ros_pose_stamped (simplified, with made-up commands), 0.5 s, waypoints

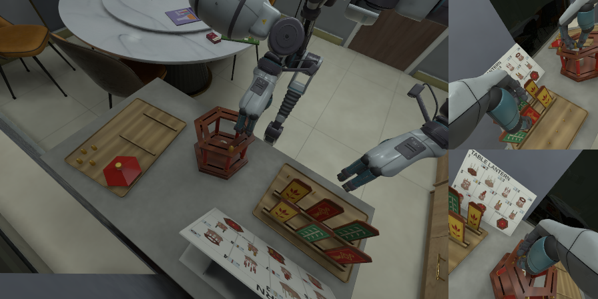R 582 90 220, 0 -2 -100, 100 -1 0, 4, tips 22 46 153, 34 70 155, 9 72 155. L 567 405 253, 0 -1 -100, -91 41 0, 40, tips 22 -28 153, 34 -88 155, 9 -88 154. Base. Camera 970 216 704, -48 -24 -85, -57 81 9
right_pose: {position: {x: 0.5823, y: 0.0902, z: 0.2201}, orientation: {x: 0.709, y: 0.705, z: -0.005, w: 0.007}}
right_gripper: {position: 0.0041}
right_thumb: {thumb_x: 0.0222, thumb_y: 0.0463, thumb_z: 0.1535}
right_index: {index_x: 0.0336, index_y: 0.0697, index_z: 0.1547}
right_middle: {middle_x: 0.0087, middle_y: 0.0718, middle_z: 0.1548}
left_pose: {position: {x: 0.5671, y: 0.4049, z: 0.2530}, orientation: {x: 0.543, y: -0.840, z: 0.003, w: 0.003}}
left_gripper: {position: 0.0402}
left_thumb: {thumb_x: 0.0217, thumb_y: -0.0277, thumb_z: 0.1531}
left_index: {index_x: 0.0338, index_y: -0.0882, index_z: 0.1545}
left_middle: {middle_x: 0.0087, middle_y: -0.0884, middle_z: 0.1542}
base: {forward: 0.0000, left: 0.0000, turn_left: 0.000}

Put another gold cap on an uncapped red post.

right_pose: {position: {x: 0.5776, y: 0.1014, z: 0.2138}, orientation: {x: 0.708, y: 0.706, z: -0.003, w: 0.006}}
right_gripper: {position: 0.0000}
right_thumb: {thumb_x: 0.0228, thumb_y: 0.0539, thumb_z: 0.1514}
right_index: {index_x: 0.0336, index_y: 0.0677, index_z: 0.1535}
right_middle: {middle_x: 0.0092, middle_y: 0.0671, middle_z: 0.1528}
left_pose: {position: {x: 0.5672, y: 0.4040, z: 0.2543}, orientation: {x: 0.543, y: -0.840, z: 0.004, w: 0.002}}
left_gripper: {position: 0.0403}
left_thumb: {thumb_x: 0.0215, thumb_y: -0.0270, thumb_z: 0.1530}
left_index: {index_x: 0.0338, index_y: -0.0878, index_z: 0.1545}
left_middle: {middle_x: 0.0087, middle_y: -0.0881, middle_z: 0.1549}
base: {forward: 0.0001, left: 0.0000, turn_left: 0.000}
